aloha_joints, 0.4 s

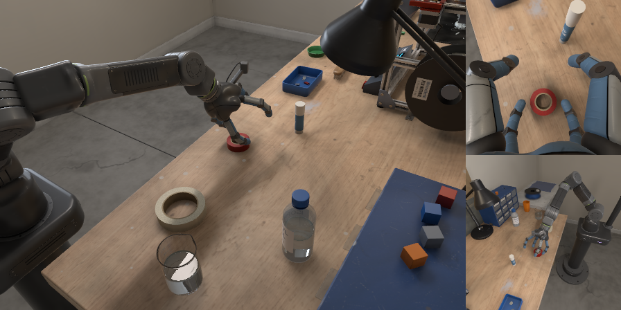R joints -82 -46 -100 104 115 -37 -18, 517 -357 72, 57 -22 -79, -78 -45 -43, 108, tips 0 -62 147, 62 0 147, 0 62 147, -62 0 147. Camera -137 -829 632, 59 48 -64, 58 -81 -8
[-1.425, -0.805, -1.751, 1.818, 2.014, -0.651, -0.322, 0.72, 0.000, -0.062, 0.147, 0.062, 0.000, 0.147, 0.000, 0.062, 0.147, -0.062, 0.000, 0.147]

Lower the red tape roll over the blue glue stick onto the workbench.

[-1.449, -0.816, -1.814, 1.853, 1.949, -0.590, -0.265, 0.66, 0.000, -0.058, 0.147, 0.058, 0.000, 0.147, 0.000, 0.058, 0.147, -0.058, 0.000, 0.147]
